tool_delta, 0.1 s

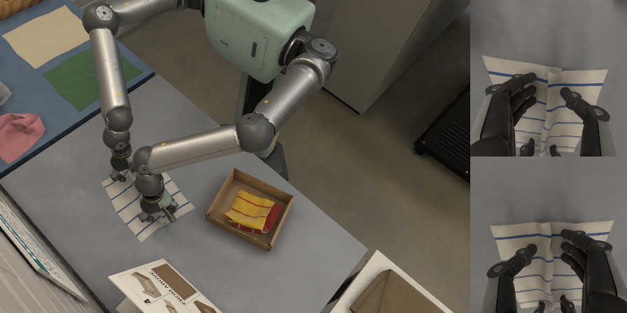R -259 1177 604, 2 100 1, 78 -2 63, 39, tips 0 -28 145, 23 28 147, 0 28 147, -23 28 148. L -150 1177 464, 2 100 1, -78 2 -63, 39, tips 0 28 145, 23 -28 147, 0 -28 148, -23 -28 148. Base. Camera 1202, 7 86 50, 100 -8 0

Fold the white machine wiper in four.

R500501493504500500522t500489501i500510500m500511500r500511500 L500498494496500500523t500512499i500490500m500489499r500489499 B500500500
